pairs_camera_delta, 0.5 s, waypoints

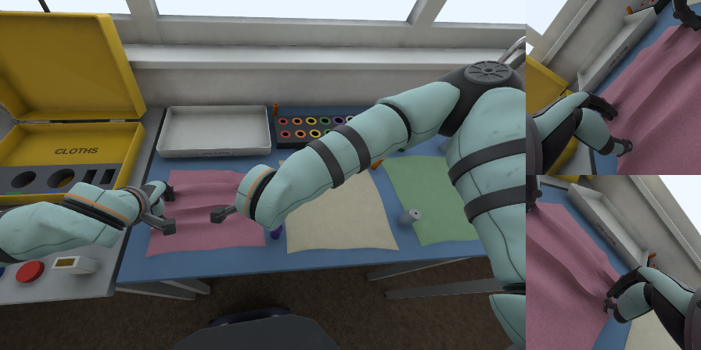R -19 56 471, -4 59 81, -8 -81 59, 9, tips 14 35 99, 17 51 102, 4 62 103. L -218 77 452, -4 59 81, 9 81 -58, 45, tips 12 -10 105, 18 -67 105, 4 -69 106. Base. Head -8 38. Camera 442, 4 -56 -83

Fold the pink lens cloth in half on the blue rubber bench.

R: position x=+0 y=+3 z=-3 rotation rx=-1.5 ry=+0.0 rz=-0.1 grip=+35 thumb thumb_x=-1 thumb_y=-24 thumb_z=+5 index index_x=+1 index_y=+16 index_z=+3 middle middle_x=+0 middle_y=+6 middle_z=+1 | L: position x=+0 y=-1 z=+0 rotation rx=-1.4 ry=+0.2 rz=-0.2 grip=-2 thumb thumb_x=+0 thumb_y=-1 thumb_z=+0 index index_x=+0 index_y=-1 index_z=+0 middle middle_x=+0 middle_y=+2 middle_z=+0 | base forward=+0 left=+0 turn_left=+0.0 | head pan=-0.1 tilt=+0.1
